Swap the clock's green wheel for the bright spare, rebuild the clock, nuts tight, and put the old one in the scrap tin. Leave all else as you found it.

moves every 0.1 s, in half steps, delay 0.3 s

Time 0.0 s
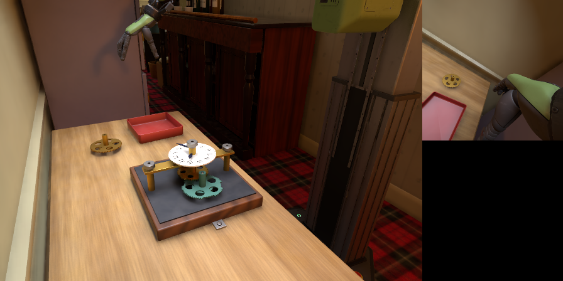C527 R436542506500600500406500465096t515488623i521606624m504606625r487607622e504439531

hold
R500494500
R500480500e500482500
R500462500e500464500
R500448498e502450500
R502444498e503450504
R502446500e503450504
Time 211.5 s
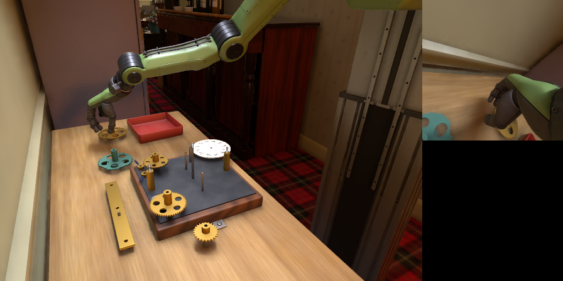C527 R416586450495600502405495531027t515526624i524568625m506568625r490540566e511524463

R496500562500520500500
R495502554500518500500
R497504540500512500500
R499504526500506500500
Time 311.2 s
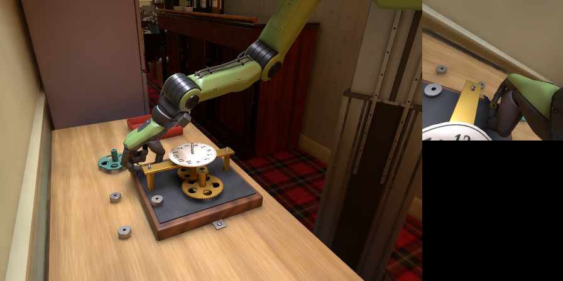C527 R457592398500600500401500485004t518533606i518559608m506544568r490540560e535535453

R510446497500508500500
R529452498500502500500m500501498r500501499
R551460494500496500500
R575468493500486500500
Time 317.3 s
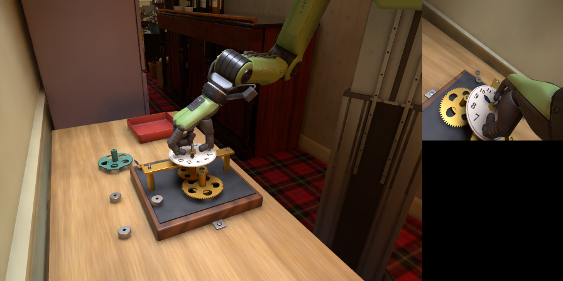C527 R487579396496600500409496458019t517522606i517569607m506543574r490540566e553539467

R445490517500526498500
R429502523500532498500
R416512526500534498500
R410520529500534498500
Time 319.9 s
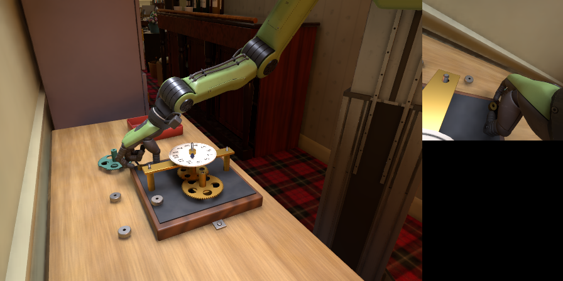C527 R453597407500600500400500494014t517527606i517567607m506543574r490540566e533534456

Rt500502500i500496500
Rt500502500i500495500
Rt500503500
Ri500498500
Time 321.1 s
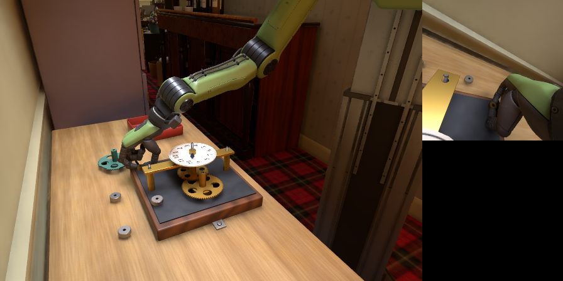C527 R453597407500600500400500494004t518533606i518559608m507543571r490540563e533534456

R504458499500506500500
R511444495500508500500m500500497r500501497
R521428491500510500500
R534420488500508500500
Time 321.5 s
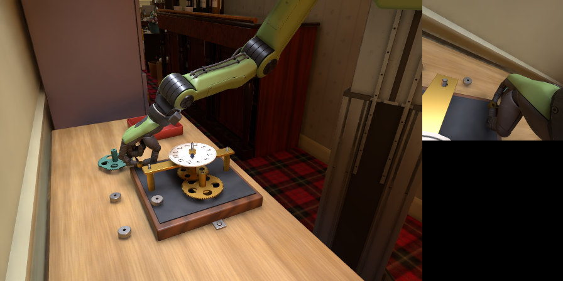C527 R453593407500600500400500496003t518533606i519559608m507543567r490541559e533534457

R546420486m500501498r500501499
R555428481500498498500
R570446477500488498500
R580468472500476498500
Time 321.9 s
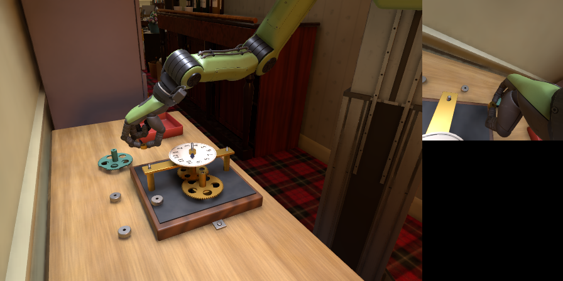C527 R458578405500600499400500502003t518533606i519559608m507543564r490541557e533533460

R582488472500470500500
R576500471500468500500
R566508476500472498500
R551510480500478498500
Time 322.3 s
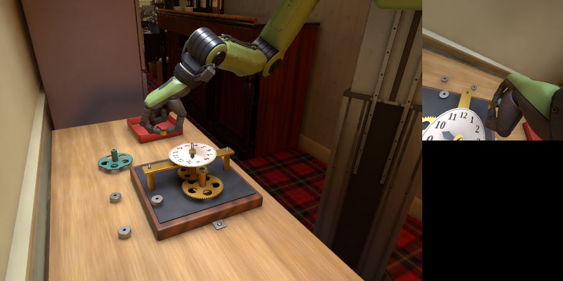C527 R473569401500600500400500491004t518533606i519559608m507544563r490542556e538534463

R536512484500484500500
R526510489498488500500
R515506494
hold
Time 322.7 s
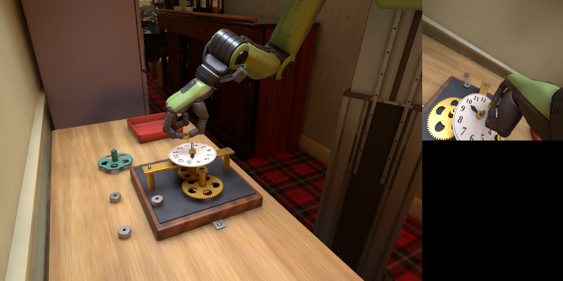C527 R485570397500600500404500473004t518533606i519559608m507544563r490542556e547538465

hold
hold
R500502500500498500500
R500502500502496502500
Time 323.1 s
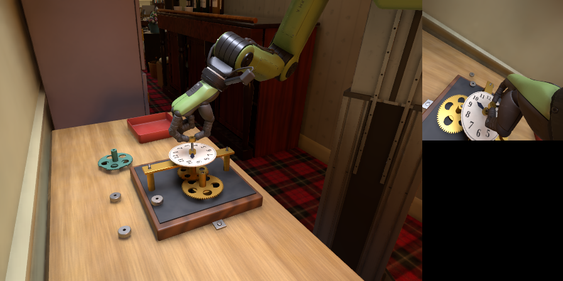C527 R487571396500600499405500469004t518533606i519559608m507544563r490542556e550538465

R500504502502494502500
R500504502501494504500
R500504502499494504500
R502506500
R502508500500496500500
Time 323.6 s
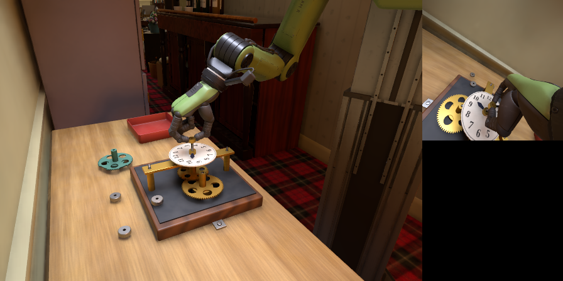C527 R487571396499600500406499467004t518533606i519559608m507544563r490542556e550538465

R500510500t500503499i501494497m500501500r500501499
R500506500500498500500
hold
hold
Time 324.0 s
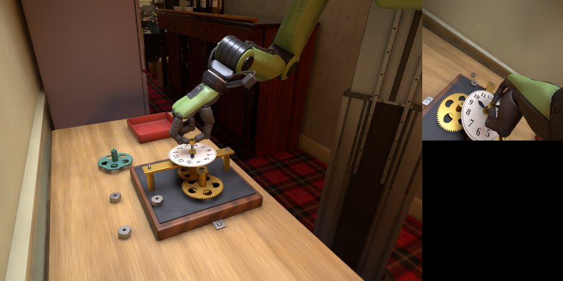C527 R487572396498600500407498464004t518533606i519559608m507544563r490542556e551538467

hold
R500506498500498500500
R500514498500494502500
R500518500500494502500
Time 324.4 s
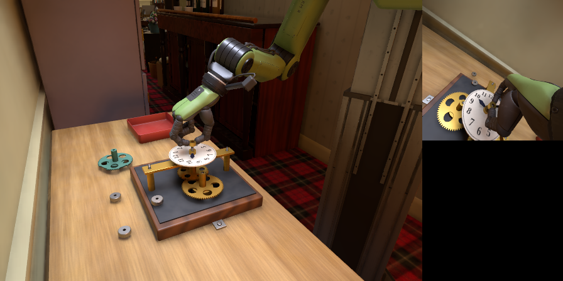C527 R487573396497600500407498463004t518533606i519559608m507545563r490543556e551538467

R500516500500496502500
R500512500
hold
hold
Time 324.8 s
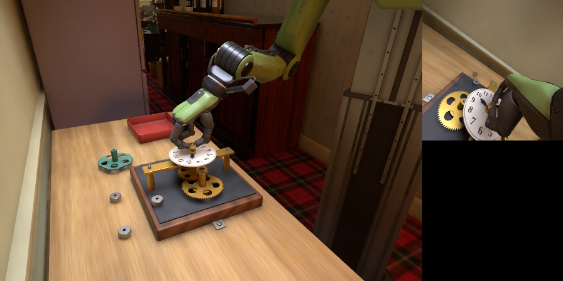C527 R487575396496600500408497460004t518533606i519559608m507545563r490543556e552538467

hold
hold
Rt500503499i500496498
Rt500501500i500499500
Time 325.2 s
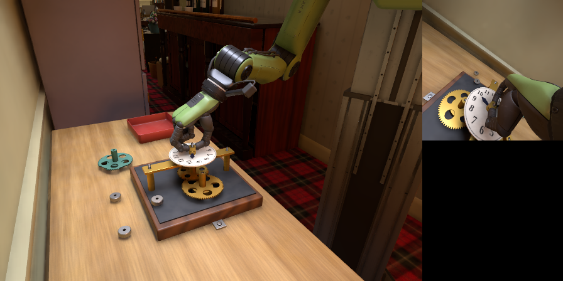C527 R487577396496600500409496460004t518533606i519559607m507545563r490543556e552539467

Rt500499500i500501500
Rt500498500i500502500
Rt500496500i500503499
Rt500495500i500504500
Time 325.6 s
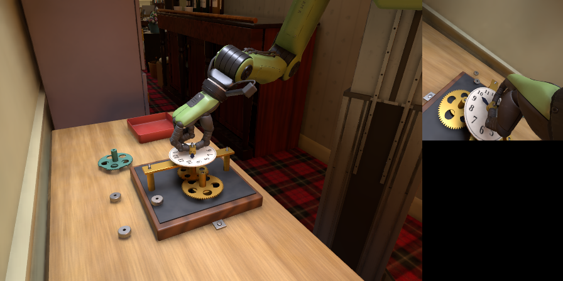C527 R487577396496600500409496460005t518533607i518559608m507545563r490543556e552539467

Rt499494500i499507500m500499505r500498504
Rm500499506r500497506
Rt500498500i499504500m500500506r500497507
Rm500500506r500499506
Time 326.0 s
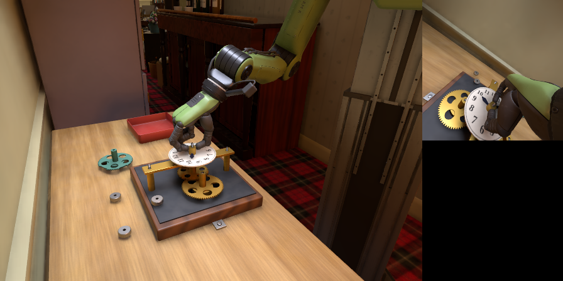C527 R487577396496600500409496460010t518529607i518563607m507545563r490543556e552539467

Rm500499505r500500505
Rm500499504
hold
hold
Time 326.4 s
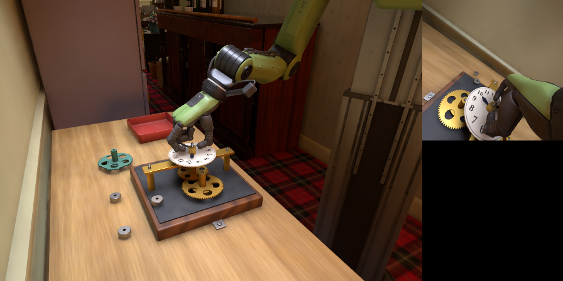C527 R487577396496600500409496460017t517525607i517568608m507544570r490540563e552538467

R500490500
R500480500502502500500
R500474500500504500500
R500476500500504500500
R500486500
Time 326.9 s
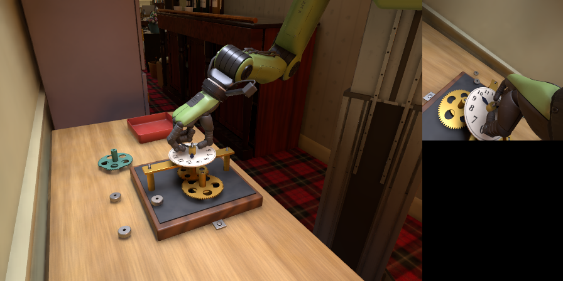C527 R487576396496600500409496460016t517525607i517568608m507543574r490540566e552538467

R500494500
hold
hold
hold
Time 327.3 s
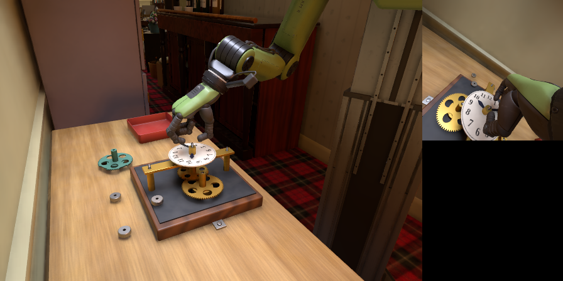C527 R487572396496600500408496462016t517525607i517568608m507543574r490540566e551538467

Rt500498504i499504506
Rt500489513i497515515
Rt500475517i498529516
Rt498467512i499531509
Rt499475504
Rt498487499i501509498
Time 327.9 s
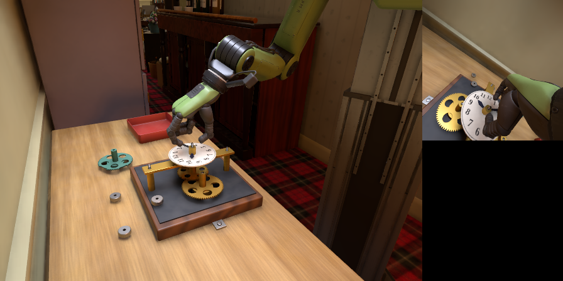C527 R487572396496600500408496462027t518519615i515578619m507543574r490540566e551538467

Rt499495499
hold
hold
hold
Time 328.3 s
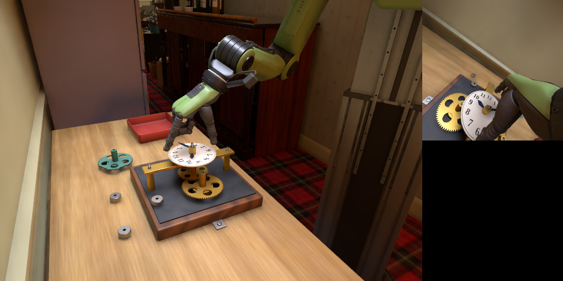C527 R487572396496600500408496462069t516490623i515604624m507543574r490540566e551538467

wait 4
R499488496500502500500t500510501i500495500
R493478489500504500500t500516501i500489500
R485468476t500515501
R477468463500502498500t500512500
R464476447t500513500i500492499
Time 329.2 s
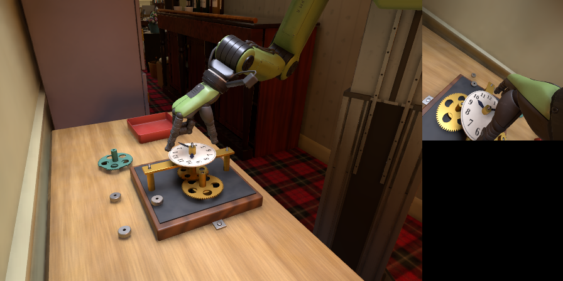C527 R487571396496600500408497462067t515490624i515600625m507543574r490540566e551538467

R457486438501498496500t500513500i500487500
R454496432500494498500t500512500i500487500
R454506434500492498500t499500500i500498500
R461522443500492498500t500504500i500496500m500500499r500500499
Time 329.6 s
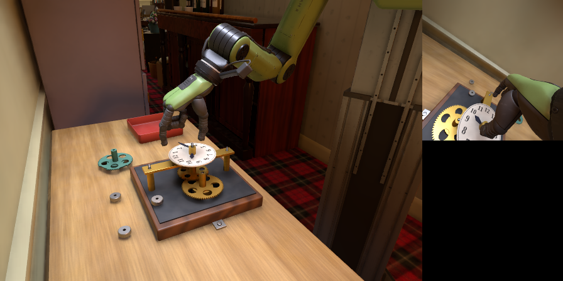C527 R482565389497600500407497464043t515508624i515589625m507543574r490540566e546539457

R468538454500492498500t500501500i500496500m500500501r500500501
R480560469498492500500t500503500r500500501
R488572484498494500500t500502500m500500501r500500501
R497572494498494500500t500507499i500493499m500500498r500500497
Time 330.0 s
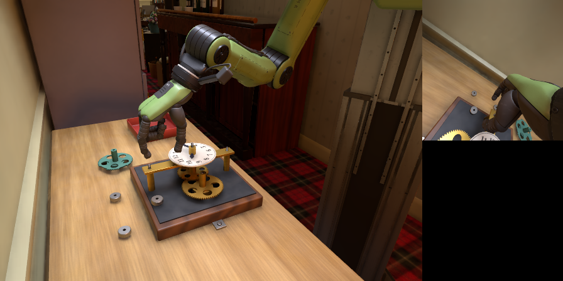C527 R473566375500600500409500459031t515516625i515579625m507543574r490540566e540538441

R498560498t500502500i500498500m500500499r500500499
R498546500500496500500t500499500i500501500m499500500
R498532500t500497500m500500501
R500516498m500500501r500500501
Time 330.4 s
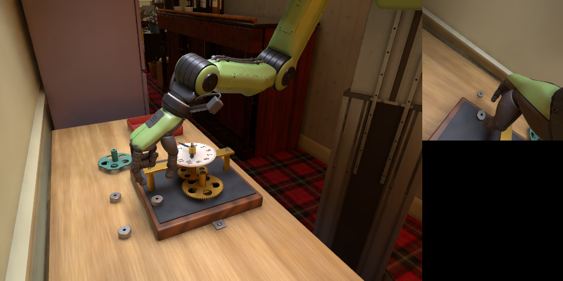C527 R470580371500600500411500455023t515520624i515573625m507543574r490540566e541538437

hold
hold
hold
R500510502
